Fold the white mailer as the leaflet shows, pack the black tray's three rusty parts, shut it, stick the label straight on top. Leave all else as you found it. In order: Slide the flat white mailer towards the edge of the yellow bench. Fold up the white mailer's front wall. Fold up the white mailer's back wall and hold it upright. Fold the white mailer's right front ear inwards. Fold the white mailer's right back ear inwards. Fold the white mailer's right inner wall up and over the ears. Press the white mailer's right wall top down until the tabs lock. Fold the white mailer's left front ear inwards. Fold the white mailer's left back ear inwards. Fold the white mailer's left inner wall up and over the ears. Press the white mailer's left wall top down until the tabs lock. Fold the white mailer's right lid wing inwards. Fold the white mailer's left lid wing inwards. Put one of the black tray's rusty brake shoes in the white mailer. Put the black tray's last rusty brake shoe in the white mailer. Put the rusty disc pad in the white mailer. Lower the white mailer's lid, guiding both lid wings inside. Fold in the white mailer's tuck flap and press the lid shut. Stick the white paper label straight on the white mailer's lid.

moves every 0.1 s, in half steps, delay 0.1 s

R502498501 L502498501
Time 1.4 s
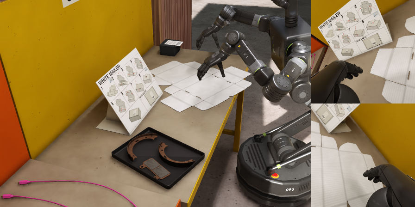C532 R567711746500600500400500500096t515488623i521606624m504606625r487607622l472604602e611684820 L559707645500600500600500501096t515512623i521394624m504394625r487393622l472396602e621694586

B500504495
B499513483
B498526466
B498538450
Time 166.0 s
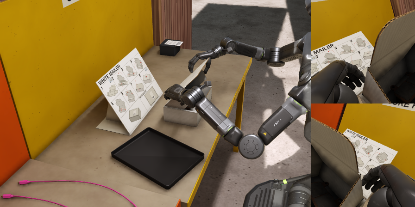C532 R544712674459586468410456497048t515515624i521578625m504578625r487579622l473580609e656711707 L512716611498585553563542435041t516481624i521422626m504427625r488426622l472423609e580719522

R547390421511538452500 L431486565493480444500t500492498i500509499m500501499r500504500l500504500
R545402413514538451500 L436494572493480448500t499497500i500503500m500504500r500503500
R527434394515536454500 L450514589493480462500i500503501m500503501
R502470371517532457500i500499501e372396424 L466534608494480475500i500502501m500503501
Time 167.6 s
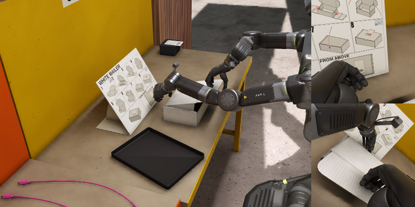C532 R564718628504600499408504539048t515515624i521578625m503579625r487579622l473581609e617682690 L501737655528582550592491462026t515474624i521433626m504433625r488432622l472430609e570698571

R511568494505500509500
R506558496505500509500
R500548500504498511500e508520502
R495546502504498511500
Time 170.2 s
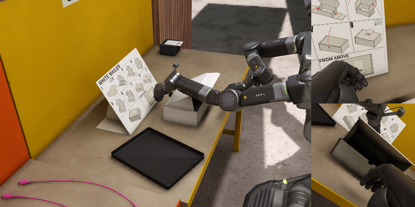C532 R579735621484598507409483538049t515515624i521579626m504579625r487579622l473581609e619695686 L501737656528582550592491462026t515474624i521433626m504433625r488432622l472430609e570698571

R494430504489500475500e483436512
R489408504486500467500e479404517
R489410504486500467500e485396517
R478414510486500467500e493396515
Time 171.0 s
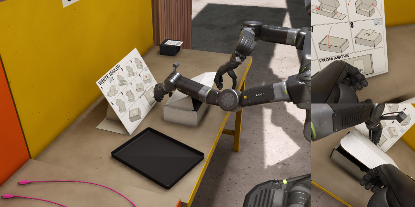C532 R573710623517598493409519538048t515515624i521579626m504577625r487579622l473581609e615667691 L501737655528582550592491462026t515474624i521433626m504433625r488432622l472430609e570698571

R478532510504500506500
R481540509505500509500m500505500 Lt500503501
R480546511505500513500m499506501 Lt500504501
R480548511506500516500m499507501 Lt500505501
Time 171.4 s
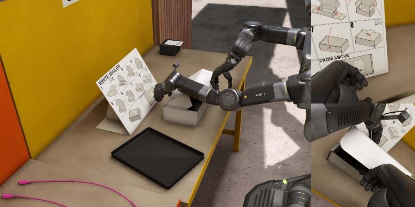C532 R569715625515599494409516538046t515515624i521579626m504574625r487579622l473581609e616669691 L501737655528582550592491462023t515471624i521433626m504433625r488432622l472430609e570698571

R480544511508500517500m500509501
R485528509506500511500m500509500 Lt500506501
Rm500509500 Lt500506501
Lt500507501
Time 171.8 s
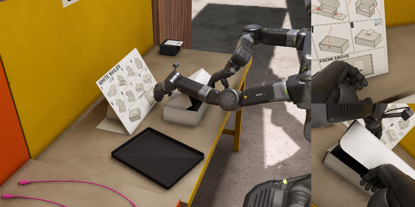C532 R565723627506600498408506538048t515515624i521579626m504577625r487579622l473581609e616673691 L501737655528582550592491462023t515471624i521433626m504433625r488432622l472430609e570698571

hold
hold
R491514505504500511500 Lt500507500
R481526507510500522500
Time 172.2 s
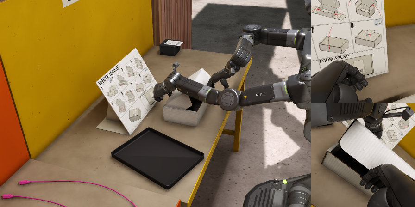C532 R564723627505600498408506538049t515515624i521579626m504579625r487579622l473581609e616673691 L501737655528582550592491462024t515472625i521433626m504433625r488432622l472430609e570698571

R476532509511500529500e499516497 Lt500508500
R473528510511500529500 Lt500508501
R470522513512498527500 Lt500508501
R467516514511498525500m500504500 Lt500508501
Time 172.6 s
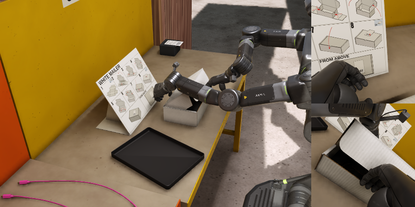C532 R559729629489599505408488538049t515515624i521579626m504579625r487579622l473581609e616676691 L501737655528582551592492462025t515473624i521433626m504433625r488432622l472430609e570698571

R467512514508500521500
R470510513507500519500
R478504510
R489500504m500504500
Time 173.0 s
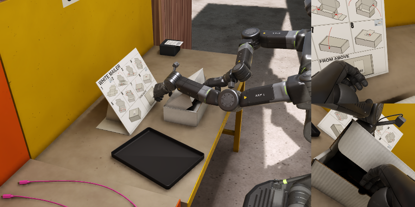C532 R552732632475596511411473537049t515515624i521579626m504579625r487579622l473581609e616679690 L501737656528582551592492462026t515474624i521433626m504433625r488432622l472430609e570698571

R503498499
R513498495m500503501
R514498493e498496499
Rm500501501
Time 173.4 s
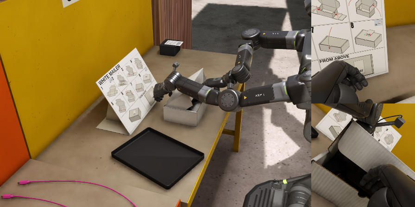C532 R551732632473596511412471536049t515515624i521579626m504580625r487579622l473581609e616679690 L501737655528582551592492462027t515475624i521433626m504433625r488432622l472430609e570699571

Rm500501500
Lt499505501
Rm501501500 Lt499504501
R504498500m501501500 L500474487
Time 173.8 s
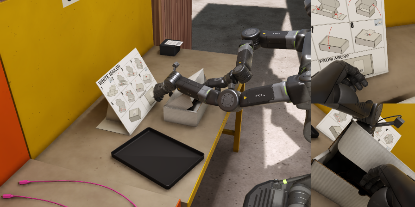C532 R552732632473596511412471536049t515515624i521579626m504579626r487579622l473581609e616679690 L501737656528582550592491462029t515476625i521433626m504433625r488432622l472430609e570699571

R504496500 L490434465t500502500
R504496500 L492408435t500501500
L511416408t501496499
Rm499501500 L536432398
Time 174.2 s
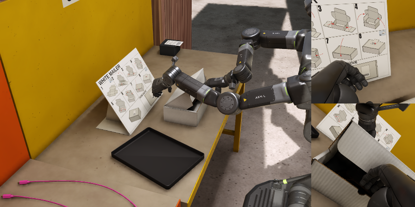C532 R553731632473596511412471536049t515515624i521579626m505579626r487579622l473581609e616679690 L500725647528582550592492462030t514478625i521433626m504433625r488432622l472430609e568699565

L557434405
L575430422t500498500
L587426434
R504498502 L577450452e507514442
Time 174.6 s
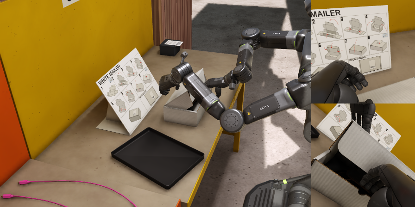C532 R553731631473596511412470536048t515515624i521579626m504578625r487579622l473581609e616679690 L511711629527582551592492463026t515474624i521433626m504433625r488432622l472430609e568707545

R506498501501502503500 L550496472
R510498498502502505500 L524534491
R511500496503500508500m500502500 L509540500
R511500496503500508500 L504536502t499501500
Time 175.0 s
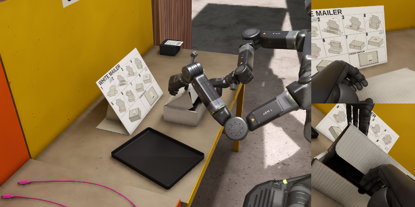C532 R554731631471595513413468537048t515515624i521579626m504577625r487579622l473581609e616679690 L520711624528582551592492462025t516473624i521433626m504433625r488432622l472430609e570710537

R511500496503500508500 L504532502
R511498496503500508500m500503500 L504530500
R512498497503500508500 L504528500t498502500
R510496498 L502522501
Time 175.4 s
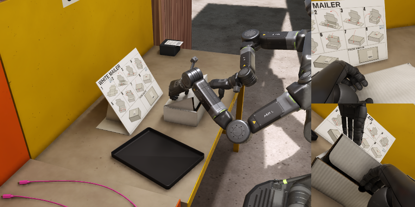C532 R556732630465593515415462536048t515515624i521579626m504577625r487579622l473581609e616680689 L520717624528581551592491462025t516473624i521433626m504433625r488432622l472430609e572714536

R505496498m500504500
Lt497501500
Rm500505501 L502502501
hold
